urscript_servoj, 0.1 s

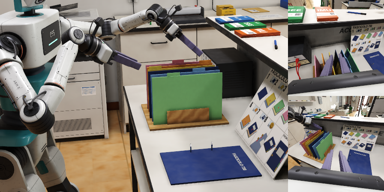R joints 49 44 -32 139 -127 78 43, 472 -82 343, 69 54 -49, 53 -83 -16, 24. L joints 68 50 -51 90 -126 67 42, 688 311 284, 74 -8 -67, 6 -98 19, 24. Torso joints 380. Base. Camera 745 -1694 786, -14 93 -33, 99 14 -4
servoj([0.8497, 0.7669, -0.5533, 2.4293, -2.2196, 1.3662, 0.7525]) # right
rq_move(207) # right
servoj([1.1830, 0.8760, -0.8964, 1.5783, -2.1966, 1.1729, 0.7262]) # left
rq_move(206) # left
set_torso([0.380])
set_base([0.000, 0.000, 0.0000])

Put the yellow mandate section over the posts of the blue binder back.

servoj([1.1145, 0.5598, -0.7071, 2.3154, -2.2082, 1.6200, 0.8158]) # right
servoj([1.2270, 0.8023, -0.9635, 1.5390, -2.3551, 1.2776, 0.8174]) # left
set_base([0.000, 0.000, 0.0002])
